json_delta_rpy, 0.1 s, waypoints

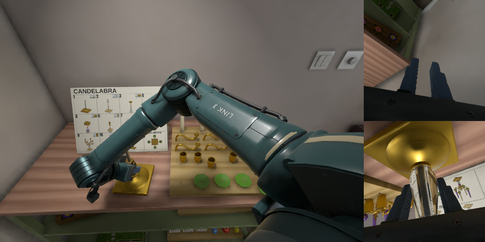R 502 -111 77, 38 -53 -76, 81 58 0, 42. L 376 358 235, 35 1 -94, -3 100 0, 20. Base. Head -35 37. Camera 100 -50 567, 65 -46 -61, -58 -81 0

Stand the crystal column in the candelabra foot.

{"right": {"position": {"x": 0.0, "y": 0.0, "z": -1.0}, "rotation": {"roll": -0.3, "pitch": 0.1, "yaw": -0.6}, "grip": 0.47}, "left": {"position": {"x": 0.2, "y": -0.1, "z": -0.8}, "rotation": {"roll": -0.3, "pitch": 0.5, "yaw": 0.1}}, "base": {"forward": -0.2, "left": 0.2, "turn_left": 0.0}, "head": {"pan": 0.6, "tilt": 0.1}}
